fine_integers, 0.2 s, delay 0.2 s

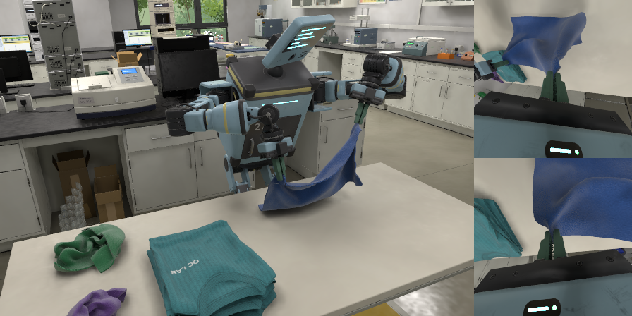R 550 -199 992, 30 7 -95, -21 98 1, 4. L 505 136 1127, 17 -40 -90, 46 84 -29, 3. Base. Camera 1553 -741 1516, -87 33 -37, 37 93 -3
54989,-19880,99198,-2920,28138,559,421,50538,13581,112688,6295,27591,-5290,313,0,0,0

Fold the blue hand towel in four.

54938,-20044,106160,-3815,27025,814,222,52222,16175,114213,8467,26309,-4116,195,7,18,-1
